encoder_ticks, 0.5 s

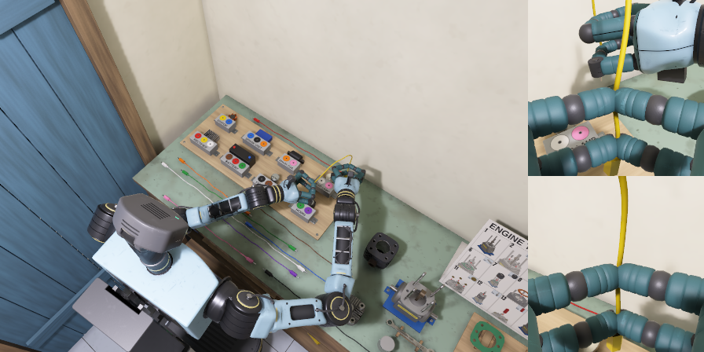R joints 48 47 -49 82 54 -16 98, 724 -242 203, 91 37 -20, 38 -93 0, 0, tips 19 -4 109, 19 7 109, -19 6 110, -19 -5 110. L joints 32 -9 -45 86 -3 -38 109, 593 -183 203, 77 -60 -21, -61 -79 -1, 0, tips 19 5 109, 19 -6 110, -19 -5 110, -19 6 111. Torso joints 698. Base. Camera -73 -445 1408, 43 31 -85, 55 -84 -3
2600,2581,1489,2984,2659,1872,3166,0,19,-4,109,19,7,109,-19,6,110,-19,-5,110,2413,1942,1541,3022,2016,1616,3285,0,19,5,109,19,-6,110,-19,-5,110,-19,6,111,698,0,0,2048

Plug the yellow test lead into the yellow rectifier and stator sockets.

2596,2589,1491,2990,2664,1876,3167,0,19,5,101,19,-8,97,-19,-10,96,-19,10,97,2413,1935,1539,3019,2008,1615,3287,0,19,-5,100,19,9,96,-19,10,96,-19,-11,95,698,-2,133,2220
